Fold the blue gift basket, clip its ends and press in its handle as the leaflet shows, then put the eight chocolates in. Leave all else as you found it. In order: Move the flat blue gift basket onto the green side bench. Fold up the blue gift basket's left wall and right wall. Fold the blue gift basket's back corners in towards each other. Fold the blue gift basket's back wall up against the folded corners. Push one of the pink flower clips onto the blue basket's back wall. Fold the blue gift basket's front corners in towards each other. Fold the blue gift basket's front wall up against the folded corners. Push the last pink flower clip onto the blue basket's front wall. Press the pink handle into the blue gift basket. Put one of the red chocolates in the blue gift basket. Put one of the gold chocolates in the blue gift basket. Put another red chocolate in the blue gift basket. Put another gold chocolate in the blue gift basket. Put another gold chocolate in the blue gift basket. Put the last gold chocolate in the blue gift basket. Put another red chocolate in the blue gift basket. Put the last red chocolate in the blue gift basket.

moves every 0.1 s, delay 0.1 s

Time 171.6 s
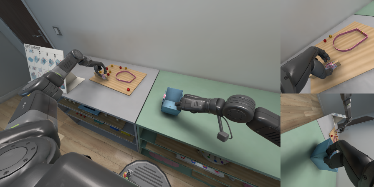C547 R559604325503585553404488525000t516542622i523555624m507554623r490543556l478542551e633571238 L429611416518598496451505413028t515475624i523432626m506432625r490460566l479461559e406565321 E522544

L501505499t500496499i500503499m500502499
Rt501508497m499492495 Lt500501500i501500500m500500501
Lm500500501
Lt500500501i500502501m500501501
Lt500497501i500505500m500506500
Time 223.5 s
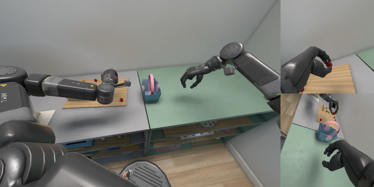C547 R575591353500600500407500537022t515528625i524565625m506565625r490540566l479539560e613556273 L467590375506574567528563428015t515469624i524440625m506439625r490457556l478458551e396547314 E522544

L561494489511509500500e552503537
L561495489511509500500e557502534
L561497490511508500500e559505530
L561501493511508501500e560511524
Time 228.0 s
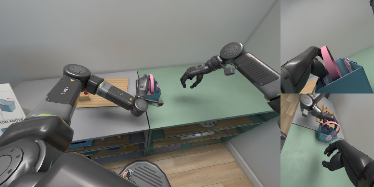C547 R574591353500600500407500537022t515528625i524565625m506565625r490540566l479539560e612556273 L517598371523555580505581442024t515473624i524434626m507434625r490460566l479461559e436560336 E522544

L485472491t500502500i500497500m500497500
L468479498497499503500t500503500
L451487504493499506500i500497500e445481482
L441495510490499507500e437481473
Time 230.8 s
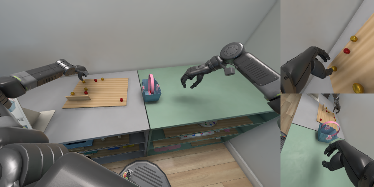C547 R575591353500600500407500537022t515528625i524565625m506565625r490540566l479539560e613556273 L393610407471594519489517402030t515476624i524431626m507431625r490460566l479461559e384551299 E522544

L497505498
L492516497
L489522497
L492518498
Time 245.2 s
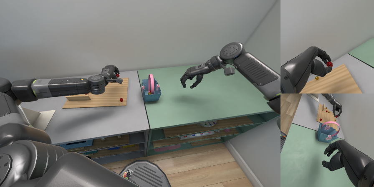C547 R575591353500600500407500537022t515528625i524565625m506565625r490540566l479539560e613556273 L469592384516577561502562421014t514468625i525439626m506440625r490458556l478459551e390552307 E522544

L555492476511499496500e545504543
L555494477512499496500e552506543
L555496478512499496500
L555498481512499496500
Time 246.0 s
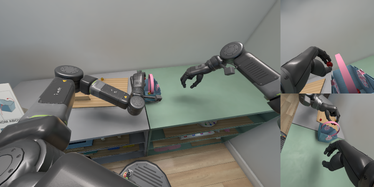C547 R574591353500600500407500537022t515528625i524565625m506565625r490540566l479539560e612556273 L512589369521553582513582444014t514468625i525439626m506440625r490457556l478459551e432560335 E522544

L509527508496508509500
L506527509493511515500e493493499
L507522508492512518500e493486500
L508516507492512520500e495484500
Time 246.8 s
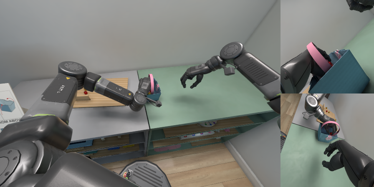C547 R574591353500600500407500537022t515528625i524565625m506565625r490540566l479539560e612556273 L521607374516572568468569435014t515468624i525439626m506440625r490457556l478459551e434555335 E522544

L502510499486510519500
L499512498485507520500e506476500
L497513496485504523500e517473502
L496510495489501519500t502494499i499505499m500501500
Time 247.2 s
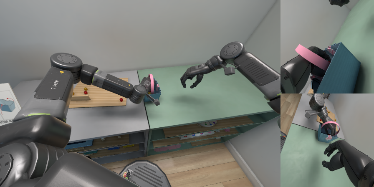C547 R574591353500600500407500537022t515528625i524565625m506565625r490540566l479539560e612556273 L521612373502585553443544431014t515468624i525439626m506440625r490457556l478459551e434547335 E522544

L497506496494500510500t500501500i500501500m500501500
L499499498498500503500i500499500m500499500
Lt500501500i500498500m500498500
Lt500501500i500497500m500497500
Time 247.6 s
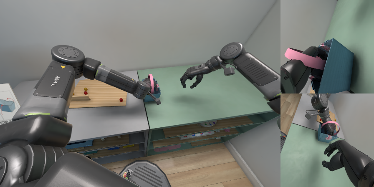C547 R574591353500600500407500537022t515528625i524565625m506565625r490540566l479539560e612556273 L519615372488589544436527428017t515471625i525438626m506440625r490457556l478459551e438542336 E522544

Lt500502500i500497500m500497500
Lt500503500m500497500
Lt500502500i499497500r500502504l500500502
Li499499499m500498500r500501504l500501503
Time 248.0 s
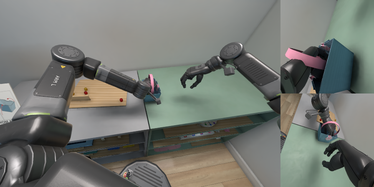C547 R574591353500600500407500537022t515528625i524565625m506565625r490540566l479539560e612556273 L520615372488589544435526428022t514472625i525435626m506436625r490457556l478459551e439541336 E522544

Lr500502507l501502506
Lt501500500
Lr500500503l500500503
Lr500500502l500500502
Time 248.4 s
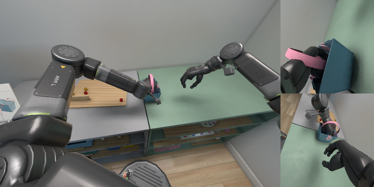C547 R574591353500600500407500537022t515528625i524565625m506565625r490540566l479539560e612556273 L520615372488589544436526428024t515473625i524434625m506434625r490459563l479461557e439541336 E522544

Lr500500502l500500502
hold
Lr500500502
hold
L499499500
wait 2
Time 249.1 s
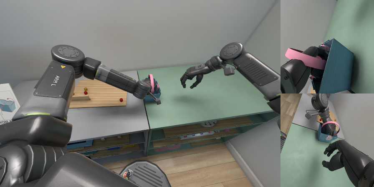C547 R574591353500600500407500537022t515528625i524565625m506565625r490540566l479539560e612556273 L519615372488589544436526428024t515473625i524434625m506434625r490459566l479461559e439541336 E522544

Lr500501500
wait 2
L502493501506499490500
L504487503511499481500
L503485502515497477500
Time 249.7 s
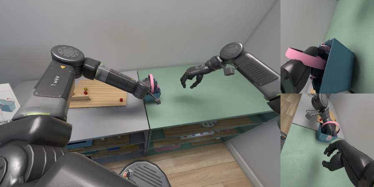C547 R574591353500600500407500537022t515528625i524565625m506565625r490540566l479539560e612556273 L520614372491588546437531429024t515473625i524434625m506434625r490460566l479461559e437543336 E522544

L501485500516494478500e492525499
L498488499514491480500e499523500
L496489499512489481500e503520501
L494490499510488481500
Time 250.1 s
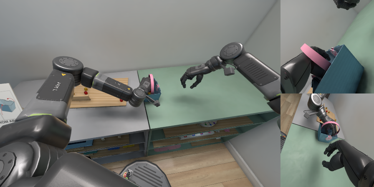C547 R574591353500600500407500537022t515528625i524565625m506565625r490540566l479539560e612556273 L521608374512577563456561434024t515473625i524434625m506434625r490460566l479461559e433552335 E522544

L492490497509488480500
L491486494509488480500
L491482491508488481500
L492476490508488482500
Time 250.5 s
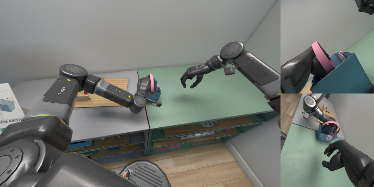C547 R574591353500600500407500537022t515528625i524565625m506565625r490540566l479539560e612556273 L518603373520564574486577438024t515473625i524434625m506434625r490460566l479461559e434560335 E522544

L492473490507489484500e509505501
L491471490505492490500
L486472492501497497500t500503500i500497500m500497500
L469480500495500502500
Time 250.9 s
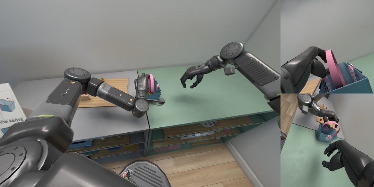C547 R574591353500600500407500537022t515528625i524565625m506565625r490540566l479539560e612556273 L515593370522552583513582445024t515473625i524434625m506434625r490460566l479461559e436563335 E522544

L453487510491501504500t500502500e443478481
L444495519488501504500e435478472
L443500523487501504500e438480466
L445505525487501504500
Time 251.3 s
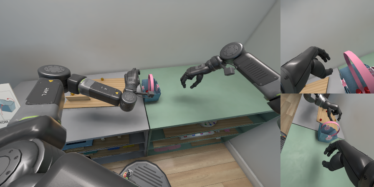C547 R574591353500600500407500537022t515528625i524565625m506565625r490540566l479539560e612556273 L499588373520561577509577436030t515476625i524431625m506431625r490460566l479461559e416555329 E522544

L447505526488502505500
L447507527487502505500
L447507528487502505500
L449509528488501504500
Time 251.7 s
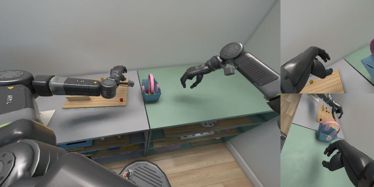C547 R575591353500600500407500537022t515528625i524565625m506565625r490540566l479539560e612556273 L477591384517575564503564423030t515476625i524431625m506431625r490460566l479461559e395552313 E522544

L449510528488501504500
L449512528487501505500
L449513528487502505500e492495491
L450516527487502505500
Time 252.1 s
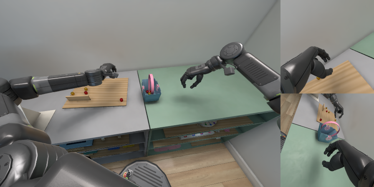C547 R575591353500600500407500537022t515528625i524565625m506565625r490540566l479539560e613556273 L456596396512586549498549413030t515476625i524431625m506431625r490460566l479461559e388551304 E522544

L452517527488501505500
L457517525488501505500
L462514523488501505500
L464513521487502505500
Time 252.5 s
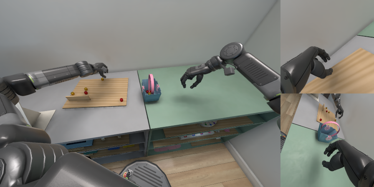C547 R575591353500600500407500537022t515528625i524565625m506565625r490540566l479539560e613556273 L436604407507594533493533406030t515476625i524431625m506431625r490460566l479461559e388550304 E522544

L466511519488502504500
L479506511493501503500e510494512
L492502503
L500498499
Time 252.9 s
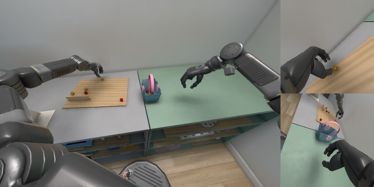C547 R575591353500600500407500537022t515528625i524565625m506565625r490540566l479539560e613556273 L423609415502598518490518402030t515476625i524431625m506431625r490460566l479461559e393548310 E522544

hold
hold
hold
hold
L502498498
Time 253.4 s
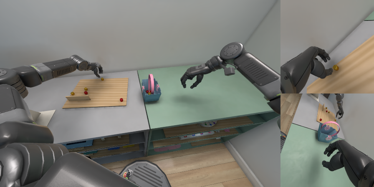C547 R575591353500600500407500537022t515528625i524565625m506565625r490540566l479539560e613556273 L423609415502598518490518402030t515476625i524431625m506431625r490460566l479461559e393547311 E522544

hold
L501498498
hold
hold
L503511498
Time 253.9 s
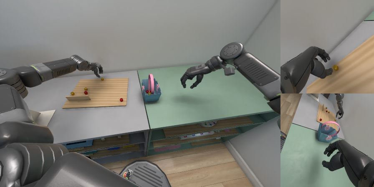C547 R575591353500600500407500537022t515528625i524565625m506565625r490540566l479539560e613556273 L423609415502598518490518402030t515476625i524431625m506431625r490460566l479461559e393547310 E522544

L504523497
L504524497
L501516498t500496500i500502500m500502500
L501508498t500494500i500504500m500504500
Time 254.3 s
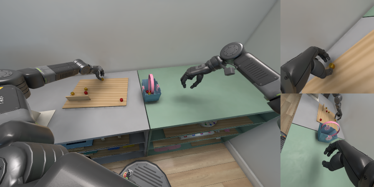C547 R575591353500600500407500537022t515528625i524565625m506565625r490540566l479539560e613556273 L424616414502598518490518402030t515476625i524431625m506431625r490460566l479461559e394549312 E522544

L501504498500500500500t500494500m500504500
Lt500495500i500504500m500504500
Lt500496500i500504500m500504500
Lt500495500i500504500m500504500
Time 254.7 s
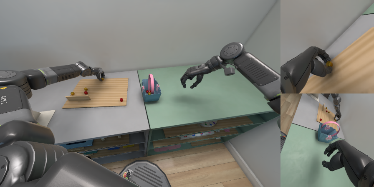C547 R575591353500600500407500537022t515528625i524565625m506565625r490540566l479539560e613556273 L424619414502598518490518402020t515470625i524435625m506435625r490460566l479461559e395550312 E522544

Lt500500499i500499500m500505500
Lt500497499i499501500m500501500
Lt501493498i499503499m500501499r500500499
Lt501488497i499506499m500503498r500500497l500500497
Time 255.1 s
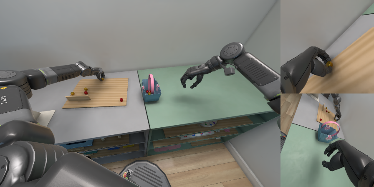C547 R575591353500600500407500537022t515528625i524565625m506565625r490540566l479539560e613556273 L424619414502598518490518402017t515469625i524436625m506439626r490460566l479461559e395550312 E522544

L500496499t501490498i499504499
L500491499r500500497l501500497
L506482495503500499500i499505499r500500497l501499498
L517472488507499497500r500500497l501499498
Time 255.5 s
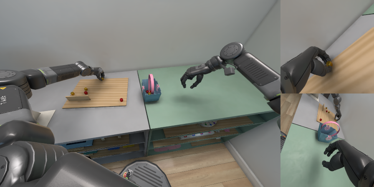C547 R575591353500600500407500537022t515528625i524565625m506565625r490540566l479539560e613556273 L424619414502598517490518402015t515467624i524436626m506438625r490460563l479460557e394549312 E522544

L528467480511499496500r500500497l500500498
L539465475513499496500r500500497l500500498
L545470472513499496500t501490497m500504498l500500498
L549474472513498495500t501489497i499506498m500505498r500499498l500499498
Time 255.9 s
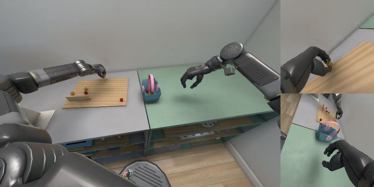C547 R575591353500600500407500537022t515528625i524565625m506565625r490540566l479539560e613556273 L434607408506595530492530405015t515467625i523436626m506438625r491460560l479460554e389550305 E522544

L550478471513498495500t501489496l500499498
L551481471513499495500r499499498e502500504
L551483470513499495500r499499499l500499499e508498511
L551485470513499495500e513498517
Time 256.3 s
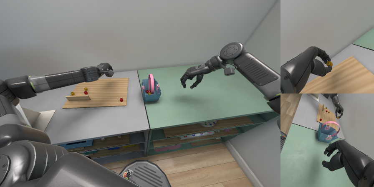C547 R575591353500600500407500537022t515528625i524565625m506565625r490540566l479539560e613556273 L454597397511588547497548412015t515467624i523436625m507438625r490459557l479459551e387551303 E522544

L553486470513499495500e518501523
L552488471512499495500r500498499e525501529
L553490471512499495500
L554490471513499496500
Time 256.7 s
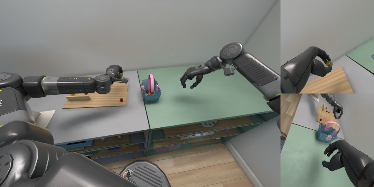C547 R575591353500600500407500537022t515528625i524565625m506565625r490540566l479539560e613557273 L472592387516578560501561421015t515467624i523437625m507438625r490459557l478458551e394551312 E522544

L554492472513498496500e550509540
L554494472513498496500e557511539
L555498475513498496500e563514536
L555502479513499495500e567519529
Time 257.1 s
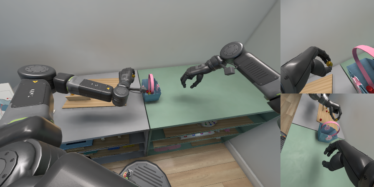C547 R574591353500600500407500537022t515528625i524565625m506565625r490540566l479539560e612556273 L496588374519563575508575434015t515467624i523437625m507438625r490457556l478458551e413554327 E522544

L547510488510499496500
L531518498
L516524506500502503500
L508527509496507510500
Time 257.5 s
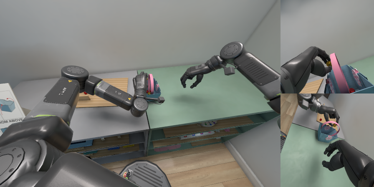C547 R574591353500600500407500537022t515528625i524565625m506565625r490540566l479539560e612556273 L513590369522552583513582445015t515467624i523437625m507438625r490457556l478458551e436562335 E522544

L507526509493511515500e494493499
L507523508492513518500e493485500
L508516506492512519500
L509512504492512520500
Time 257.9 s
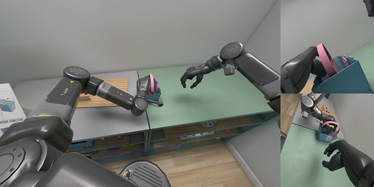C547 R574591353500600500407500537022t515528625i524565625m506565625r490540566l479539560e612556273 L518602373522560577495580440015t515467624i523437625m507438625r490457556l478458551e435561335 E522544

L508507501491512520500
L506507499490512519500
L504508497491511518500e499478500
L503509496492511517500
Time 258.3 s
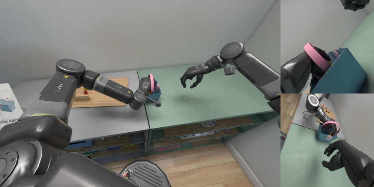C547 R574591353500600500407500537022t515528625i524565625m506565625r490540566l479539560e612556273 L521608374514575565460564434015t515467624i523437625m507438625r490457556l478458551e433553335 E522544

L502510496492510517500
L500512496492507517500
L499510496494505513500t500495499i500503499m500502499
L499505497497502507500t501500500i500501500m500501500
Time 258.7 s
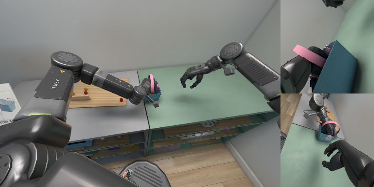C547 R574591353500600500407500537022t515528625i524565625m506565625r490540566l479539560e612556273 L522612372504583556440547435015t515467624i523437625m507438625r490457556l478458551e435546336 E522544

Lt500501500i500499500m500499500
L500498499t500501500i500498500m500498500
Lt500501500i500497500m500497500
Lt500502500m500497500
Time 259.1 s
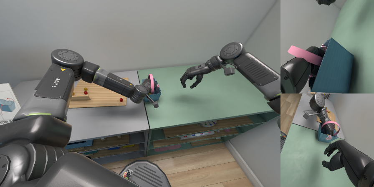C547 R574591353500600500407500537022t515528625i524565625m506565625r490540566l479539560e612556273 L521615372498585553434539435018t515469624i524435625m507437625r490457556l478458551e436545336 E522544

hold
Lt500502500i500501500r500502503l500500502
Lt500502500i500501500r500502507l501502505
Lr500500505l500501503
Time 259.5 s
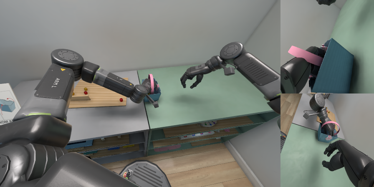C547 R574591353500600500407500537022t515528625i524565625m506565625r490540566l479539560e612556273 L521614372498585553434539435022t515471624i524433626m507434625r490458557l478458551e436545336 E522544

Lm500499500r500500503l501502505
Lr500500502l500501504
hold
Lr500500502
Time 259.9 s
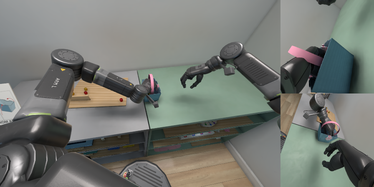C547 R574591353500600500407500537022t515528625i524565625m506565625r490540566l479539560e612556273 L521614372498585553434539435024t515472624i524434626m507434625r490459562l479460557e436545336 E522544

Lr500500502l500500501
hold
L499500500
Lr500501501
hold
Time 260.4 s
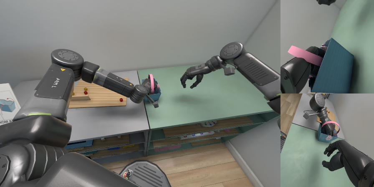C547 R574591353500600500407500537022t515528625i524565625m506565625r490540566l479539560e612556273 L521615372498585553434539435024t515472624i524434626m507433625r490459565l478461559e436545336 E522544

hold
L501492500503498493500
L501486501506496487500e494508499
L500485502508493483500
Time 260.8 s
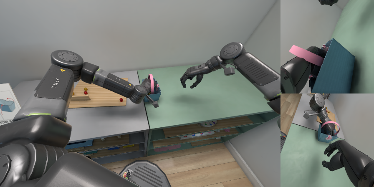C547 R574591353500600500407500537022t515528625i524565625m506565625r490540566l479539560e612556273 L521613372502584555438544435024t515473624i524434626m507433625r490460566l478461559e435546336 E522544

L498487502508491482500
L497489501508489482500
L495489501509488482500
L494490499510488482500
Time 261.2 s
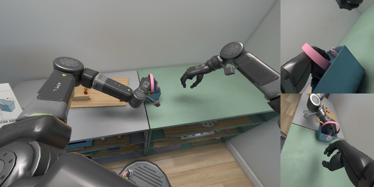C547 R574591353500600500407500537022t515528625i524565625m506565625r490540566l479539560e612556273 L521608374514576564460563434024t515473624i524434626m507433625r490460566l478461559e433552335 E522544

L492490497510489481500e504519500
L491486494509489480500e505515500
L491481492508488480500
L492476490508488482500
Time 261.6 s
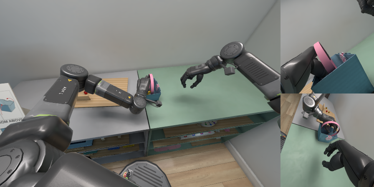C547 R574591353500600500407500537022t515528625i524565625m506565625r490540566l479539560e612556273 L518603373521564574486577438024t515473624i524434626m507433625r490460566l478461559e434559335 E522544

L492473490507488484500
L491471490504492490500
L486473490501496496500t500503500i500497500m500498500e490489499
L468479492496496500500m500497500e472485493
